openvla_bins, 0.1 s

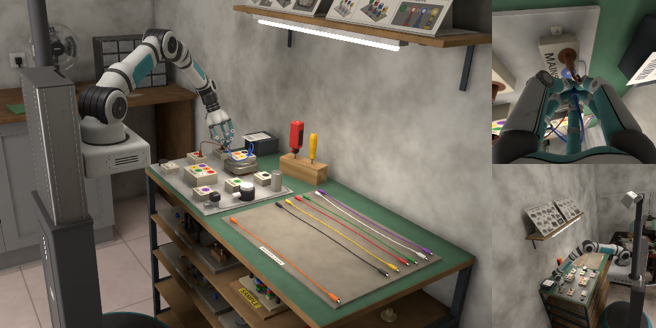R -86 -92 2148, 34 92 20, 85 -21 -49, 5, tips 0 -15 143, 11 -3 146, 5 7 144, -5 6 144, -10 -4 146. Base. Camera 817, 2 -92 -38

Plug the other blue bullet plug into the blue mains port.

128 128 128 128 128 128 26 128 128 128 128 128 128 128 128 128 128 128 128 128 128 128 128 128 128
